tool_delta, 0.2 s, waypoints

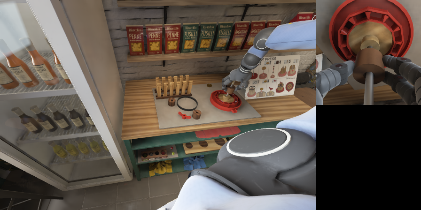R 491 499 702, 11 93 35, -97 1 26, 42, tips 0 -33 176, 15 32 178, -15 32 178. Base. Camera 639, 0 68 73, 100 0 0

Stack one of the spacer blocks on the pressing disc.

R514500534500500500485t500510497i500490498m500491498 B500500499
